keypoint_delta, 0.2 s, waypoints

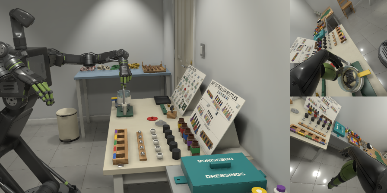R -429 285 979, -1 100 1, 98 1 -18, 96, tips 15 -12 123, 21 106 124, 4 106 125, -13 107 122, -28 104 102. L -156 407 1666, -1 100 0, -19 0 98, 6, tips 15 -36 125, 23 -57 125, 6 -58 126, -10 -43 56, -22 -42 51. Base. Camera 597, -1 28 96, 100 3 0

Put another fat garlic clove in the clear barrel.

R500500501499499499499499499t500500500 L499506502503500492500500504t500489497i499505498m499507497r500500500l500500500 B500500500
